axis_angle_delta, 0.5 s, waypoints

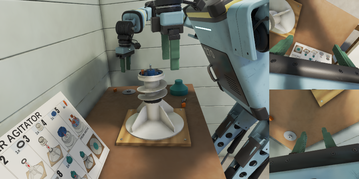R 483 -240 235, 8 -5 -100, 52 86 0, 42. L 341 265 380, 0 0 -100, 0 100 0, 110. Base. Camera 442 800 507, 1 -93 -36, -100 3 -9

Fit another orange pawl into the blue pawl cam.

right position: 6.0 -16.5 -8.1; rotation: -0.20 -0.22 -0.95 16.5
left position: 0.0 0.0 0.0; rotation: 0.82 0.57 -0.03 0.1
